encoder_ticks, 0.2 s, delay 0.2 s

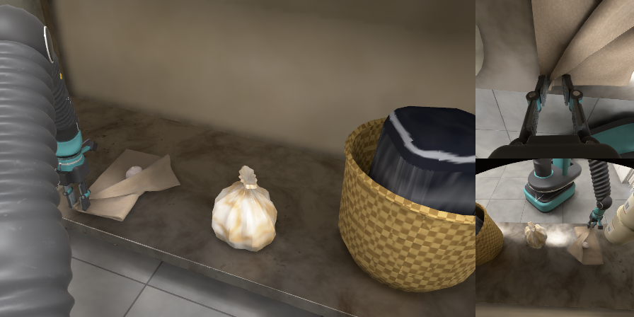R joints -84 56 85 0 39 31, 130 638 177, 0 0 -100, 80 -60 0, 24. Torso joints 20. Camera 156 -227 870, 36 74 -57, 91 -41 5
1096,2682,3013,2052,2495,2395,24,20

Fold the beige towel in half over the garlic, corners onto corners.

1098,2662,3017,2052,2511,2393,24,20
